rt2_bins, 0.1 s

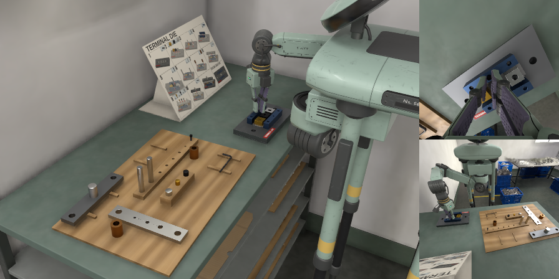R 506 -244 917, 0 1 -100, -59 -81 0, 8. Base. Camera -77 1091 1707, 43 -72 -54, -86 -51 1

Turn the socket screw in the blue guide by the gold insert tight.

0 129 129 128 126 127 84 255 128 128 128
